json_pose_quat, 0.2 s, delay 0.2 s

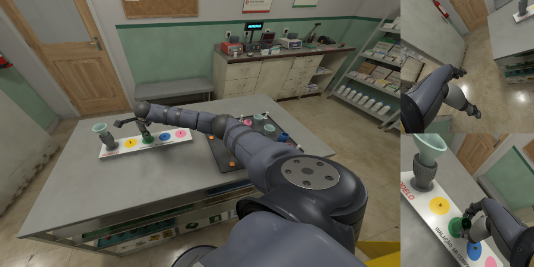R 694 -174 81, 2 -1 -100, 100 -9 2, 30, tips 16 23 124, 23 66 125, 6 68 125, -10 43 57, -21 41 52. L 346 506 296, 0 0 -100, -100 0 0, 96, tips 15 12 123, 21 -106 124, 4 -106 125, -13 -107 122, -28 -104 102. Base. Head -41 45. Camera 108 -52 592, 54 -46 -70, -65 -76 0
{"right": {"position": [0.694, -0.174, 0.081], "rotation": [0.010, 0.738, 0.675, 0.002], "gripper": 0.030, "thumb": [0.016, 0.023, 0.124], "index": [0.023, 0.066, 0.125], "middle": [0.006, 0.068, 0.125], "ring": [-0.010, 0.043, 0.057], "little": [-0.021, 0.041, 0.052]}, "left": {"position": [0.346, 0.506, 0.296], "rotation": [0.001, -0.707, 0.707, -0.001], "gripper": 0.096, "thumb": [0.015, 0.012, 0.123], "index": [0.021, -0.106, 0.124], "middle": [0.004, -0.106, 0.125], "ring": [-0.013, -0.107, 0.122], "little": [-0.028, -0.104, 0.102]}, "base": [0.000, 0.000, 0.000], "head": [-0.708, 0.781]}

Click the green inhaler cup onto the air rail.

{"right": {"position": [0.694, -0.175, 0.059], "rotation": [0.005, 0.738, 0.674, -0.004], "gripper": 0.015, "thumb": [0.019, 0.060, 0.110], "index": [0.021, 0.048, 0.119], "middle": [0.006, 0.049, 0.118], "ring": [-0.011, 0.043, 0.056], "little": [-0.021, 0.042, 0.051]}, "left": {"position": [0.349, 0.506, 0.295], "rotation": [0.000, -0.707, 0.707, 0.000]}}
